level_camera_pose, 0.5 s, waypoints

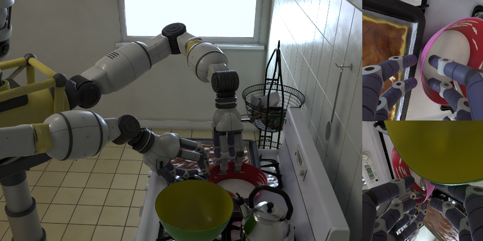R 58 879 1199, 76 64 15, -65 75 9, 33, tips 29 -29 234, 29 29 234, -29 29 234, -29 -29 234. L 180 933 1316, 5 94 -34, 13 -34 -93, 24, tips 29 25 235, 29 -25 235, -29 -25 234, -29 25 234. Camera 1038, 0 48 88, 100 1 0
R515720550576564515435575509033t500500500i500500500m500500500r500500500 L545733579505594466513466407024t500500500i500500500m500500500r500500500

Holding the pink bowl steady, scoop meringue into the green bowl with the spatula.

R515720550576564515435575509017t500508500i500491500m500492500r500508500 L545733579505594466513466407004t500488500i500509500m500509500r500491500
